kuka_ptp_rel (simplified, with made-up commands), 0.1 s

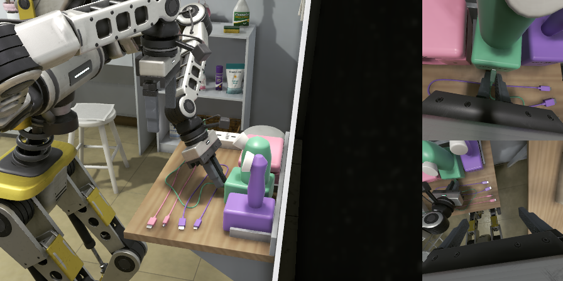R joints 134 44 -105 108 -55 97 -118, 365 -174 1106, 0 0 -100, 0 -100 0, 110. L joints 108 9 -125 109 -120 55 -80, 460 -6 858, 52 -11 -85, -23 -97 -2, 12. Torso joints 362. Base. Camera 591 -914 1438, -15 88 -45, 98 18 2

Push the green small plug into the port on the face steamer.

L: PTP_REL {A1 -0.12, A2 -0.60, A3 0.57, A4 -1.31, A5 2.28, A6 0.86, A7 -0.05}
L: GRIP(0.0)
